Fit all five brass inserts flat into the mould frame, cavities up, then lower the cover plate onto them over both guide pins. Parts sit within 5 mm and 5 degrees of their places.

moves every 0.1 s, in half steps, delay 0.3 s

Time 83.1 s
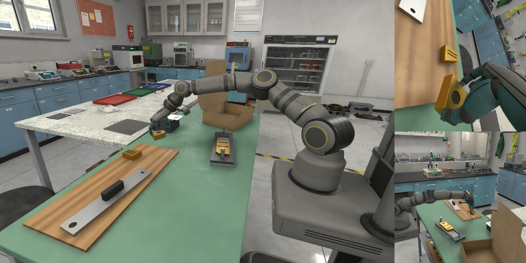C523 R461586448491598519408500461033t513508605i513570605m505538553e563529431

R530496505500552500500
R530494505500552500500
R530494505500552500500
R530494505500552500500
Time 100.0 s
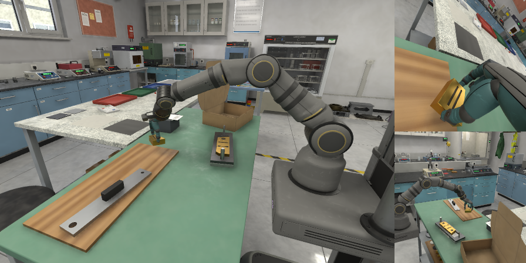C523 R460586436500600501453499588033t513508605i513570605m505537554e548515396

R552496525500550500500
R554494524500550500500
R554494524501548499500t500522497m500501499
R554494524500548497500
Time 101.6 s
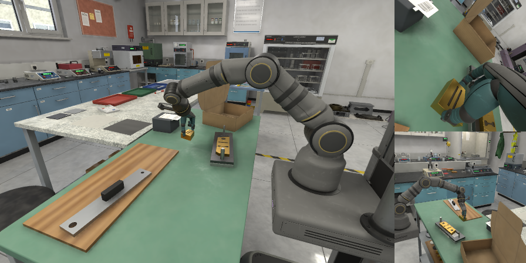C523 R494586451501600499559500581033t512508605i513570605m505538553e548515397

R554496524499550499500
R554496524499550499500
R554496524499550499500
R554496524500550500500e507508531
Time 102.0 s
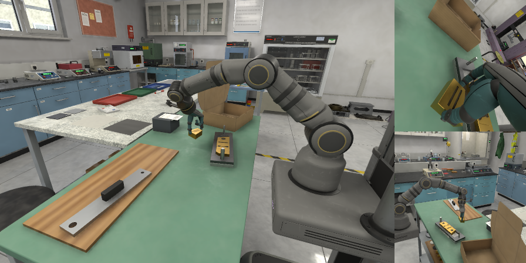C523 R502586455500600499579500562033t512508605i513570605m505538553e548516399

R552496523500550500500e510506531
R552496523500550500500
R554496524500550500500
R555496525500550500500
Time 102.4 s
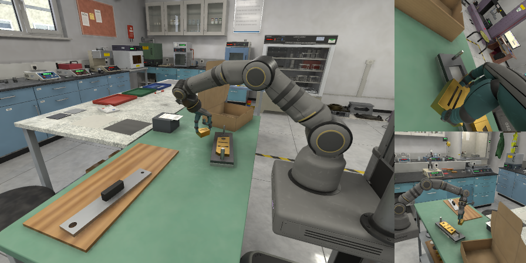C523 R511586459500600499593500537033t512508605i513570605m505538553e548517403

R558496525500548500500
R565498529499544499500
R575502533499538499500
R571512531500528500500
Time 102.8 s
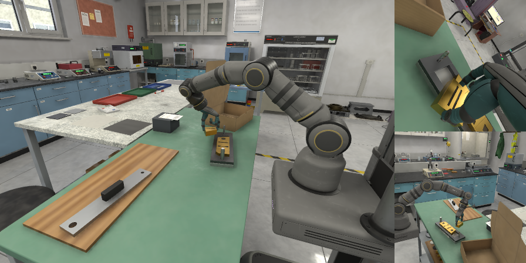C523 R519586463500600499600500510033t512508605i513570605m505538553e550518408

R558518525
R536516516500506500500
hold
R507502504
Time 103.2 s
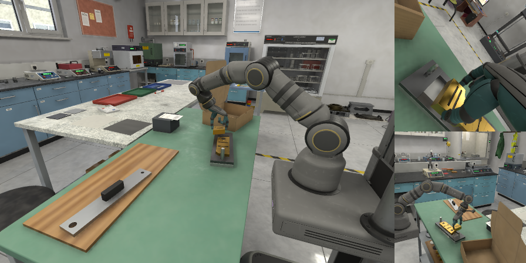C523 R530587468500600498599500487033t512508605i513570605m505538553e553518412

hold
hold
hold
R500500500501498499500
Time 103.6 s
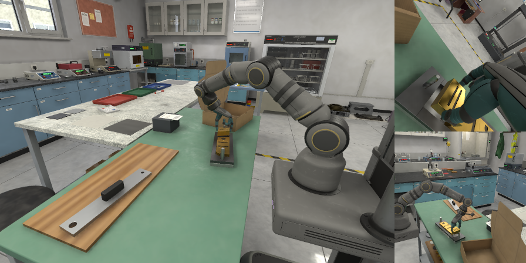C523 R535589470500600498599500485033t512508605i513570605m505538553e554518413

R501504499501498496500
R501510499
R501514499
R500516500
